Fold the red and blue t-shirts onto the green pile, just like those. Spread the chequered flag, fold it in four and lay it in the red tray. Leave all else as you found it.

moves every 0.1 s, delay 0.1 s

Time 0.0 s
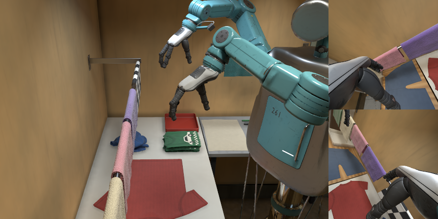C526 R511590538500600500410500456096t515488623i521606624m504606625e586549598 L518598447500600500590500544096t515512623i521394624m504394625e578565397

hold
B500500496
B500500484
B500500468
B500500454
B500500443
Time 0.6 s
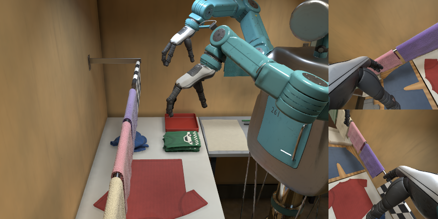C526 R515590545500600500407500462096t515488623i521606624m504606625e591549600 L516598454500600500592500538096t515512623i521394624m504394625e574565400

B500500435
B500500431
B500500431
B500500434
B500500442
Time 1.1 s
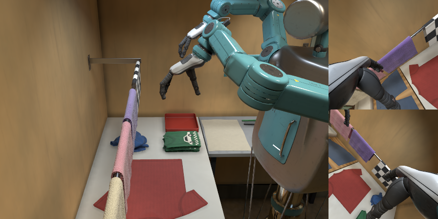C526 R535590571500600500401500486096t515488623i521606624m504606625e621549605 L512598482500600500599500514096t515512623i521394624m504394625e556565414

B500500453
B500500467
B500500482
B501497495
B502487501
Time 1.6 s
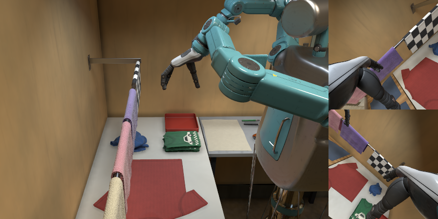C526 R547590582500600500400500500096t515488623i521606624m504606625e641549604 L514598498500600500600500501096t515512623i521394624m504394625e547565426

B505474501
B507461500
B509451500
B510444500
B511440500
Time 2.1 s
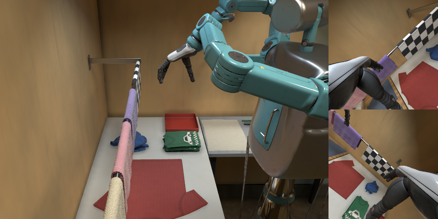C526 R543590601500600500400500499096t515488623i521606624m504606625e637549620 L510598516500600500600500501096t515512623i521394624m504394625e544565441

B511440500
B510444500
B509451500
B508460500
B505471500
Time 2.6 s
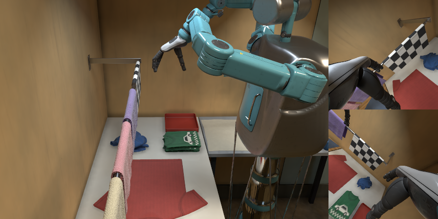C526 R537590632500600500400500499096t515488623i521606624m504606625e631549651 L504598547500600500600500501096t515512623i521394624m504394625e538565473

B502485500
hold
hold
hold
hold
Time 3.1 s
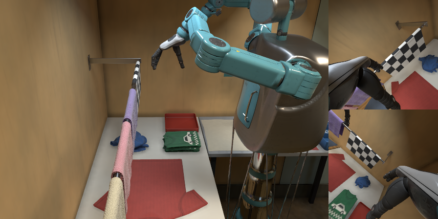C526 R537590636500600500400500499096t515488623i521606624m504606625e630549659 L503597551500600500600500501096t515512623i521394624m504394625e536565481

hold
hold
hold
hold
hold
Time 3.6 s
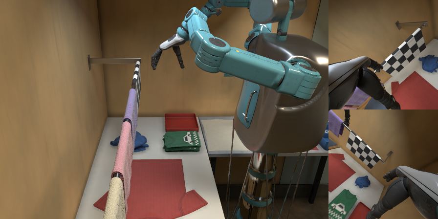C526 R537590636500600500400500499096t515488623i521606624m504606625e630549658 L503598552500600500600500501096t515512623i521394624m504394625e536565480

hold
hold
L501501501501500499500
L503505504504500497500
L507510509508501494500e498506497
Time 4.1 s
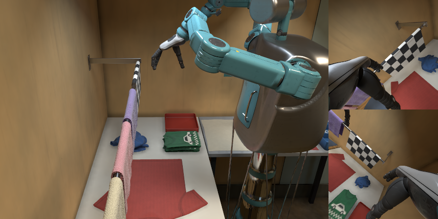C526 R537590637500600500400500499096t515488623i521606624m504606625e630549659 L503598552501600501600499501096t515512623i521394624m504394625e536565480

L512514514511501490500e497511496
L517518519515501486500e496515495
L523519524520500482500e496518492
L528518527524499478500e496522489
L533514530527497473500e496527488
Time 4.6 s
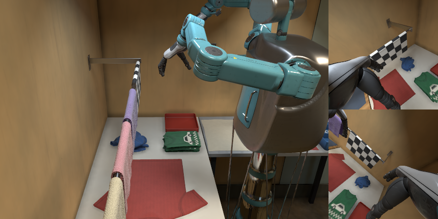C526 R537590637500600500400500499096t515488623i521606624m504606625e630549659 L513606563524593527597476497096t515512623i521394624m504394625e535571478

L537507531530495468500e496531490
L539498531532493463500e498535487
L538489528533490458500e500539485
L534477525533488454500e502539487
L526469519533487450500e505543486
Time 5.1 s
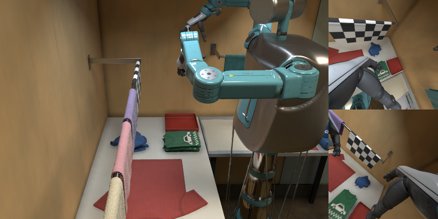C526 R537590637500600500400500499096t515488623i521606624m504606625e630549658 L534603580561535571565427480096t515512623i521394624m504394625e533587472

L515461511533486446500e508544486
L502458502532485443500e511545485
L487460492530485439500e515546485
L473466482529485436500e518545486
L460477472528485434500
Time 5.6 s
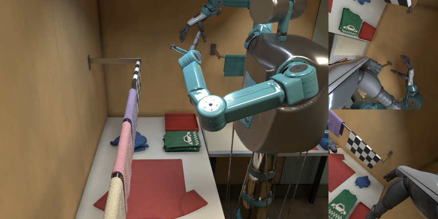C526 R537590637500600500400500499096t515488623i521606624m504606625e630549659 L534580582524441577490420441096t515512623i521394624m504394625e538609465

L450493464527485432500
L445511458527486431500
L445531454526486431500
L450550453525486432500
L460566453524486434500
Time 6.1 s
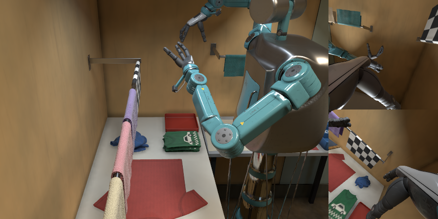C526 R537590637500600500400500499096t515488623i521606624m504606625e630549659 L501588558418455535457509410096t515512623i521394624m504394625e554634455

L473578453522485436500
L487586455520484438500e536525487
L502589459518483441500e535521488
L516588462516483445500e535518489
L528582466514483449500e534515490
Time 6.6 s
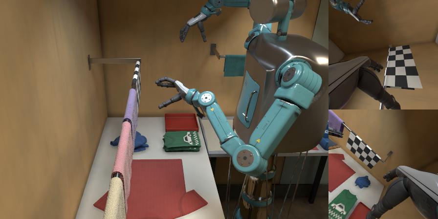C526 R537590637500600500400500499096t515488623i521606624m504606625e630549659 L497635535414550509523554419096t515512623i521394624m504394625e573647449

L537575470511483454500e532512491
L543566473508484458500e529510492
L546556476505486462500e526507493
L546546480503487466500e523505494
L543537483502489471500e520503495
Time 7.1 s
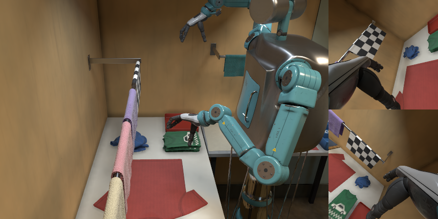C526 R537590637500600500400500499096t515488623i521606624m504606625e630549659 L518667522463593502572530438096t515512623i521394624m504394625e585651445

L538528485501491476500e516503495
L532521488500492481500e513502496
L524515491499494486500
L516509495499496491500
L508504497
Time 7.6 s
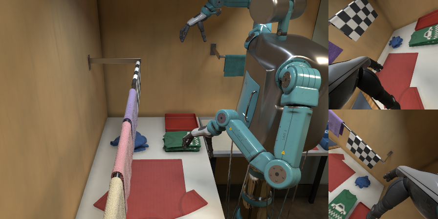C526 R537590637500600500400500499096t515488623i521606624m504606625e630549659 L536680515498600500586502450096t515512623i521394624m504394625e594652442

L502501499500500498500
hold
L499500500500500500500
hold
hold
hold
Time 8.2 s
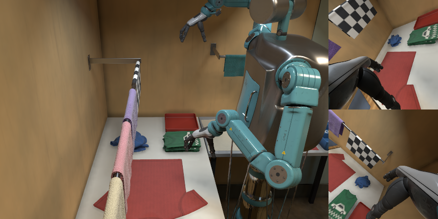C526 R537590637500600500400500499096t515488623i521606624m504606625e630549659 L538680514500600500587500450096t515512623i521394624m504394625e595652442

R498502500498500500500
R496504500497499501500e496511507
R494507500495499501500e494518511
R493509499493499501500e491522513
R490512496492498501500e488526515
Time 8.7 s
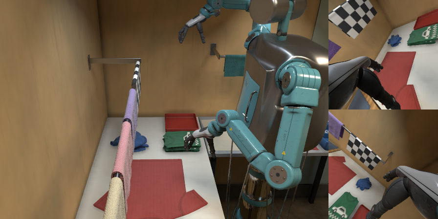C526 R535592636499600494400499498096t515488623i521606624m504606625e628553661 L538680515500600500587500450096t515512623i521394624m504394625e595652442

R487514493491497501500e483532517
R483516488491496501500e478535517
R480517483491494501500e471536515
R478518477491493500500e466536512
R475517470491491500500e460536509
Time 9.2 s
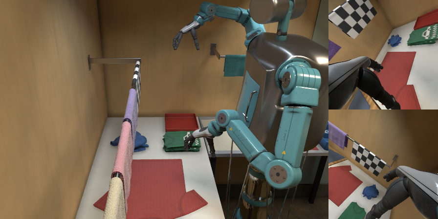C526 R525601628499597476401496490096t515488623i521606624m504606625e614573670 L538680515500600500587500450096t515512623i521394624m504394625e595652442

R474516463492489500500e453534505 L500500500
R474513455494488500500e448531499
R475511449497487500500e444526494
R477508444499486501500e443517488
R480505440501485502500e443511482
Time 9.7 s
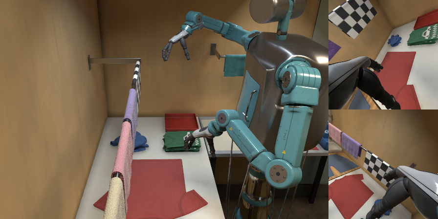C526 R513607607505595468405495471096t515488623i521606624m504606625e593587670 L538680515500600500587500450096t515512623i521394624m504394625e595652442

R485503438503485502500e444505477
R489501438505485502500e447498473
R493500441507486503500e451493470
R496499444508487504500e455490467
R499499449508488505500e463487469
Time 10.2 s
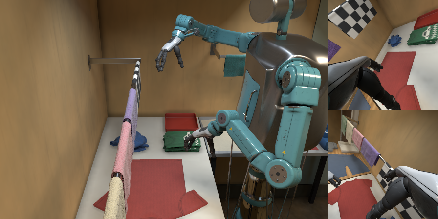C526 R507608573509598480417496444096t515488623i521606624m504606625e559587654 L538680515500600500587500450096t515512623i521394624m504394625e595652442

R501498455509490505500e469484470
R502499461509491505500e474484472
R503499467508492505500e479486473
R503500473507494505500e485488479
R503500480505495504500e489489482
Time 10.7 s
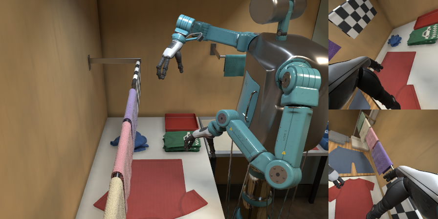C526 R507608555503600495427499432096t515488623i521606624m504606625e547580642 L538680515500600500587500450096t515512623i521394624m504394625e595652442

R502500487504497503500e493492488
R501500493502498501500
hold
hold
hold
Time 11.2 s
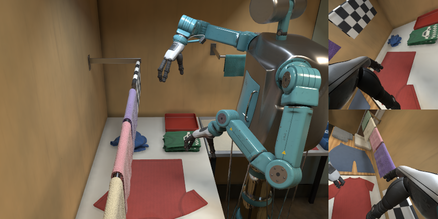C526 R507608551500600500430500429096t515488623i521606624m504606625e544577636 L538680515500600500587500450096t515512623i521394624m504394625e595652442

hold
R500501499
R500504499
R499508499499500501500e499509500
R498511498e498516499 Le500501500
R498515498499501501500e497521497
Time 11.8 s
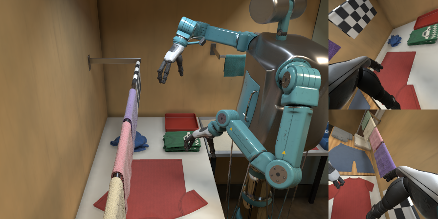C526 R507610550500600499430499429096t515488623i521606624m504606625e544579636 L538680515500600500587500450096t515512623i521394624m504394625e595652442

R498519497499501500500e498526499
R497522497498502500500e499530498
R497525497497502501500e501534498
R497527498497503501500e503538498
R498530500497504501500e506541498
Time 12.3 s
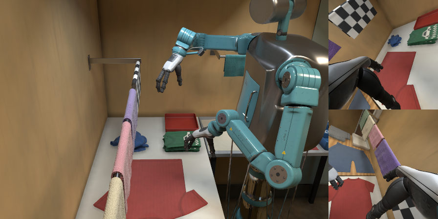C526 R506621549499600496428496431096t515488623i521606624m504606625e543593635 L538680515500600500587500450096t515512623i521394624m504394625e595652442

R498531501497506501500e510544499
R498533503496507501500e514545497
R499534505496509500500e518546497
R500535508497510500500e522546497
R501536512498512500500e526545497
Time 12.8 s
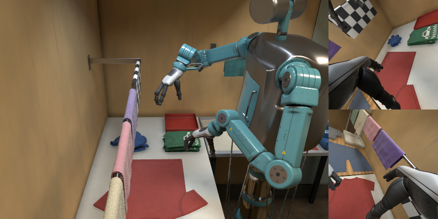C526 R505638550497599490419492441096t515488623i521606624m504606625e549615634 L538680515500600500587500450096t515512623i521394624m504394625e595652442

R503536515498513500500e530543498
R505537518499514499500e533540498
R507536521500514499500e536536498
R508536524501515499500e538532498
R510535527502515498500e538528498
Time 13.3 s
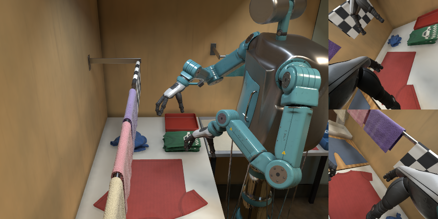C526 R507659561495599488407492465096t515488623i521606624m504606625e569640632 L538680515500600500587500450096t515512623i521394624m504394625e595652442

R512533528503515498500e538524498
R514530528503514498500e536520498
R515527527504513498500e534516498
R515524526505511497500e531512498
R514520523504510498500e527509498
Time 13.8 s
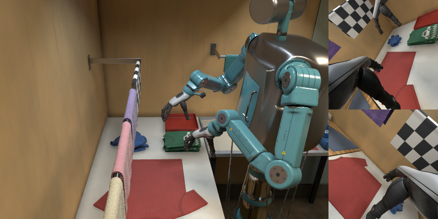C526 R514673574497600494401497487096t515488623i521606624m504606625e584649632 L538680515500600500587500450096t515512623i521394624m504394625e595652442

R512517520504509498500e523507499
R511513516503507498500e518505499
R508509512503504499500e513503499
R505505507502502500500
R502502502501501500500
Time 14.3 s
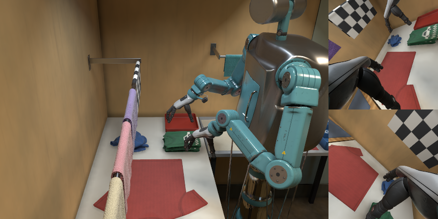C526 R520680583500600500400500499096t515488623i521606624m504606625e596652631 L538680515500600500587500450096t515512623i521394624m504394625e595652442

hold
hold
R500501500 L500501500
R500505500e501507497 L500505500e501506502
R500511500e502514495 L500511500e503513503
R500517500e503521494 L500517500e503520503
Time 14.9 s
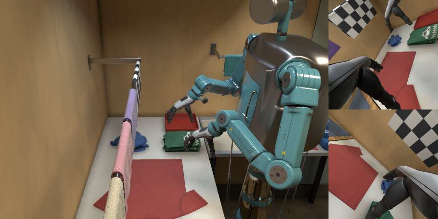C526 R520681583500600500400500499096t515488623i521606624m504606625e597653631 L538681515500600500587500450096t515512623i521394624m504394625e595653442

R500521500e503524494 L500521500e503523503
R500526500e504526494 L500526500e504525503
R500527500e504525495 L500527500e504525503
R500526500e503525496 L500526500e503524502
R500524500500500499500e502524496 L500523500e502524502
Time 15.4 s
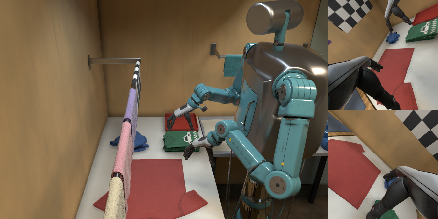C526 R520693583500600500400500499096t515488623i521606624m504606625e599665628 L538693515500600500587500451096t515512623i521394624m504394625e597665444

R500522500e501524497 L500522500e501523502
R500520500e501523498 L500520500e500523502
R500521500e501523498 L500521500e500523502
R500522500e502523497 L500522500e501523502
R500522500e502523497 L500522500e501523502
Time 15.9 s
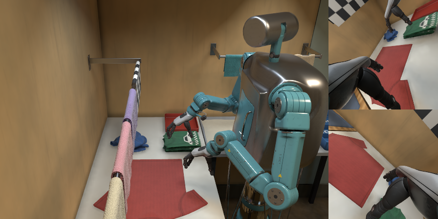C526 R520705583501600500400501499096t515488623i521606624m504606625e599678626 L538705515500600500587500450096t515512623i521394624m504394625e598677445

R500522500e502523497 L500521500e501523502
R500522500e501523498 L500521500e501523502
R500520500e501523498 L500520500e500523502
R500520500e501523497 L500521500e500523502
R500521500e502523497 L500522500e501523502
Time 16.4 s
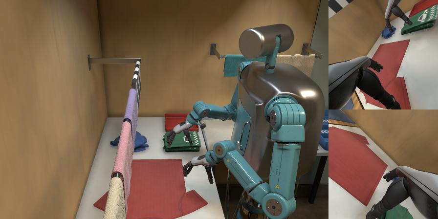C526 R520716583501600500400501499096t515488623i521606624m504606625e600690625 L538716515500600500587500450096t515512623i521394624m504394625e599689445

R500521500e502523497 L500521500e501523503
R500520500e502523496 L500519500e501523503
R500517500e501523495 L500516500e500523503
R500511500e500520495 L500512500e500520504
R500505500500500501500e501512495 L500506500e501512504
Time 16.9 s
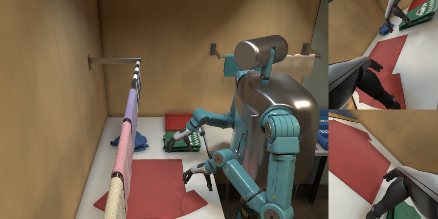C526 R520726583501600500400501499096t515488623i521606624m504606625e601702623 L538726515500600500587500450096t515512623i521394624m504394625e599701446

hold
hold
hold
hold
hold
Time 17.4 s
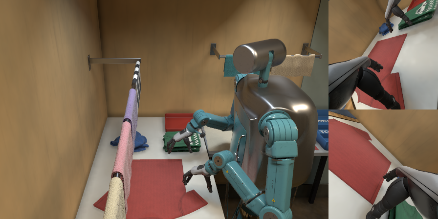C526 R520728583500600500400500499096t515488623i521606624m504606625e601705622 L538728515500600500587500450096t515512623i521394624m504394625e599704447

R500501500t500501500i500499500m500499500 L500501500500501500500t500499500i500501500m500501500
R499502500t500502501i500498501m500497500 L500502500500502500500t500498501i500502501m500503500
R499503500t500504501i500497501m500498500 L500503500500503500500t500494502i500505502m500504500
R499504500t500505501i500495501m500498500 L500504500500505500500t500495501i500505501m500502500
R499505501t500504501i500497501 L500505499500506500500t500497501i500502501
R498506501t500508502i500495501m500497500 L500506499500507500500t500493502i500503501m500502501
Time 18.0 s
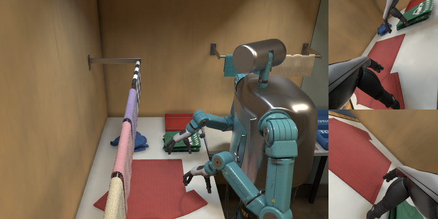C526 R520729583500600500400500499096t515492624i521602625m504604625e601705621 L538729515500600500584500446094t515507624i521400626m504397625e599704446

R498507501t500502500i500498500m500498500 L500507500500508500500t500499500i500496499m500502500
R498507501t500503499i500494499m500493500 L500507500500509500500t500495500i500502499m500508500
R498507500t500501499i500498499m500490500 L500506500500509500500t500495499i500506499m500510500
R498507501t500505499i500496499m500493500 L499506499500508500500t500497499i500509499m500511500
R498507501t500505500i500495500m500495500 L499507499500508500500t500497499i500507499m500505500
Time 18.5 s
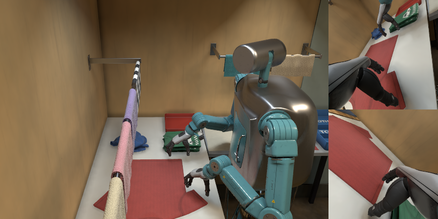C526 R519732584500600500400500499083t515498624i521595625m504596625e602705622 L538732514500600500576500435081t516501625i521405626m504404625e597701441

R498507501t500507500i500494500m500495500 L500507500501508500500t499495500m500505500
R499507500t500506500i500494500m500495500 L500507500501509500500i500505500m500505500
R499507500t500508500i500494500m500493500 L500507500500509500500t500493500i500506500m500505500
R498506501t500505500i500494500 L500507499500508500500t500491500m500505500
R498506501t500505500i500494500m500495500 L500506500500507500500t500495500i500505500m500505500
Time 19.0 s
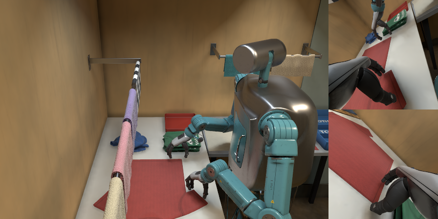C526 R518735584500600500400500499065t515507624i521587625m504588625e602705622 L538735514500600500565500424064t515494625i521415625m504414626e594699437

R498505501t500505500i500495500m500495500 L500505500500507500500t500496500i500505500m500505500
R499504500i500495500m500495500 L500505500500506500500t500497500i500505500m500505500
R499503500t500504500i500496500m500495500 L500503500500504500500t500497500m500505500
R499503500t499500500i500499500m500499500 L500502500500503500500t500496500
Rt500509499i500494499m500497499 Lt500495500i500504500
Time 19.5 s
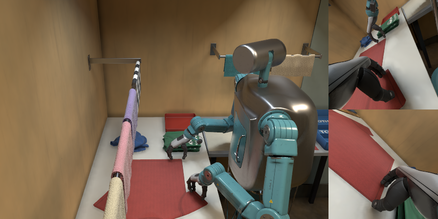C526 R517738584500600500400500499050t515514624i521578625m504580625e603705621 L538738514500600500556500417050t515487625i521422625m504422626e592697435

Rt500501500i500499500m500498500 Lt501488498i500509499m500504499
Rt500505500i500497500m500498500 Lt500499500i500501500m500501500
Rt500498501i500502501 Li500497500m500499500
hold
R500501500t500498500 L500501500
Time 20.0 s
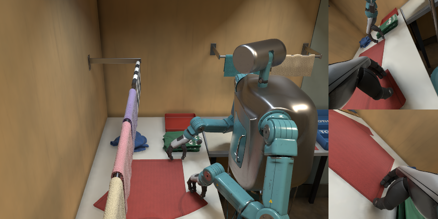C526 R517738584500600500400500499044t515518624i521576625m504577625e603705621 L538738514500600500555500416042t515482624i521425625m504424625e591697435

R500502500 L500502500
R500504500 L500504500
R499505500 L500505501
R499506500 L500506501
R499506500 L499506500
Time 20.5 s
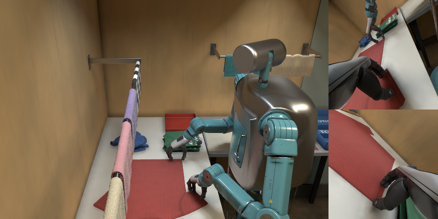C526 R517740584500600500400500499045t515517624i521577626m504577625e603705621 L538740514500600500555500416044t515483625i521424625m504423625e591697435

R499506499 L499506500
R499505499 L500505500
R499504500 L500504500
R500500500 L500500500
hold
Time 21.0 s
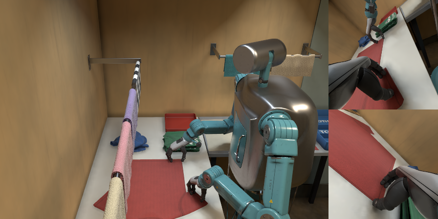C526 R516742584499600500400499499045t515517624i521576626m504576625e603705621 L537742514499600500555500416044t515483625i521424625m504423625e592698436

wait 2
Ri501501500m500501501
Ri501501499
hold
R500502500 L500501500
L500502500
R501503500i500499500m499501500 L500503500
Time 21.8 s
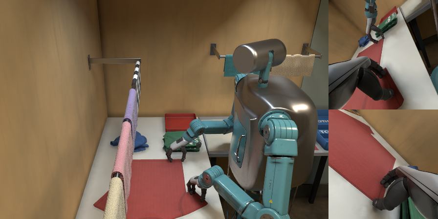C526 R516742584500600500400500499045t515517624i522577625m504576625e603705621 L537742514500600500555500416044t515483625i521424625m504423625e592698436

Rt500502500m500498500 Lt500498499i500502500m500502500
Rt500504500 Lt501494499m500501500
R500503501t501512498i499494500m500495499 Lt501488498i500506499m500503499
Rt501520496i499488499m500493499 Lt501484498i500509499m500505499
R501504500t501518496i499488498m500493499 L501503499
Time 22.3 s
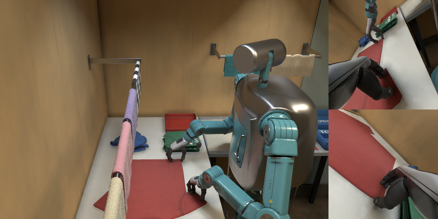C526 R516742584499600500400499499035t516524623i521574625m504574624e603705621 L537742515499600500555500416034t516476623i521427625m504425625e592698436

R501503500t500508499i500493499 Lt500495500m500504500
R501503500t500499501i500498500m500497500 L500503499t500500501i500501500
Rt499495502i500500501m500498501 Lt500503501m500502501
Rt499495502i500501501 Lt500503501
R501504500t500496501 Lt499504501i500499501
Rt500497501
R501504500t500497501i500503501m500501501 Lt499504501i500498501
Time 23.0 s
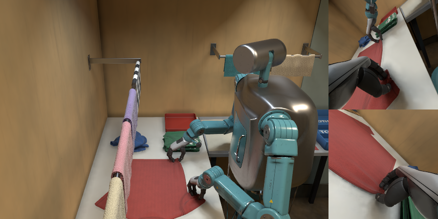C526 R516742584499600500400499499021t516530623i521565624m504566624e603705621 L537742515499600501555501416023t515470623i521433625m504431625e592698436

Rt500494501i500505501m500503501 Lt500506501i500497501m500499501
Rt500492501i501506501m500505501 Lt500508501i500496501m500498501
R501503500i501506501m500506501 Lt500508501i500495501
Rt500493500i501506501m500506501 Lt500507500i501495500m500497500
Ri500506501m500505501 Lt500506500i501495500
Rt500496500 L500503499t500506500
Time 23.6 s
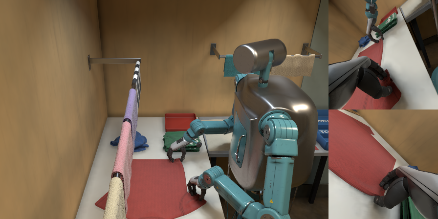C526 R516742584499600500400499499032t515523624i521569625m504570624e603705621 L537742514499600500555501416031t515476624i521430625m504430625e592698436

Rt500503500i500502501m500501501 Lt500501501i500500501m500501501
Rt500505500i500499500 L500503500t501494500i500503500m500501500
Rt501515498i500493499m500497500 Lt502482497i499510498m500505499
Rt502523494i500486497m500493499 Lt503472492i499517495m500509497
R500503500t502524492i499484496m500491498 Lt502476492i499515495m500509497
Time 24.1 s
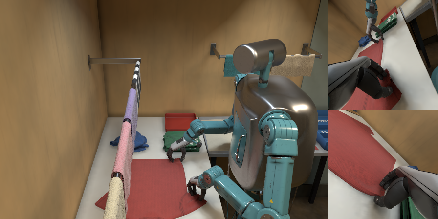C526 R516742584499600500400499499029t516526624i521569625m504570625e603705621 L537742514499600500555501416027t515473624i521432625m504430625e592698436

Rt501517494i499487496m500492498 Lt501487496i500509498m500507499
Rt500506499i500494499m500496500 Lt500497500i500504500m500503501
R500503500t500499501i500498500m500499501 L500502500t499501501i500502501m500501501
Rt499497502i500499500 L500503500t499502502i500501501m500501501
Rt499496502i500500501m500500501 Lt499503502i500500501
Rt499496502 L501504499t499503501i501499501m500500501
